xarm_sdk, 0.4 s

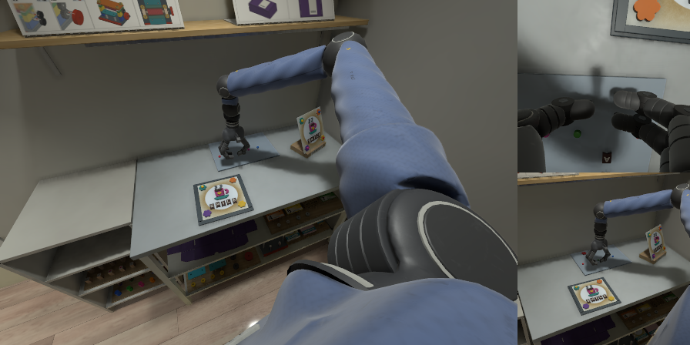R 802 -496 855, 0 3 -100, 35 94 3, 21, tips 0 -22 159, 15 21 160, -15 21 160. Camera 119 -63 1495, 54 -48 -69, -66 -75 0
arm.set_servo_cartesian([802.5, -495.7, 855.4, 178.6, -0.8, 159.6])
arm.set_gripper_position(116)
arm.move_thumb(0.0, -22.4, 158.8)
arm.move_index(15.2, 20.9, 160.4)
arm.move_middle(-15.2, 20.9, 160.0)

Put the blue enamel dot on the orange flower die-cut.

arm.set_servo_cartesian([820.0, -590.0, 855.4, 179.3, -0.6, 160.1])
arm.set_gripper_position(119)
arm.move_thumb(0.0, -22.9, 159.3)
arm.move_index(15.2, 21.0, 160.3)
arm.move_middle(-15.2, 21.0, 160.0)
